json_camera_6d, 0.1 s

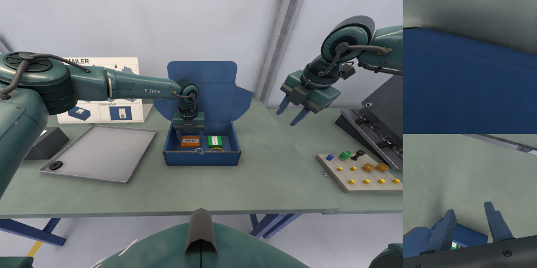R 270 -56 420, 1 56 83, 50 71 -49, 43. L -45 23 553, 0 75 66, 100 0 0, 74. Base. Head 0 41. Camera 407, 0 -75 -66
{"right": {"position": [0.270, -0.056, 0.420], "rotation": [0.865, -0.420, 0.275, 0.502, 0.711, -0.492], "gripper": 0.043}, "left": {"position": [-0.045, 0.023, 0.553], "rotation": [0.003, -0.662, 0.750, 1.000, -0.001, -0.005], "gripper": 0.074}, "base": [0.000, 0.000, 0.000], "head": [-0.001, 0.720]}

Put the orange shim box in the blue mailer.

{"right": {"position": [0.270, -0.056, 0.420], "rotation": [0.865, -0.420, 0.275, 0.502, 0.711, -0.492], "gripper": 0.043}, "left": {"position": [-0.044, 0.027, 0.557], "rotation": [0.003, -0.663, 0.748, 1.000, 0.000, -0.005], "gripper": 0.085}, "base": [0.000, 0.000, 0.000], "head": [-0.003, 0.720]}
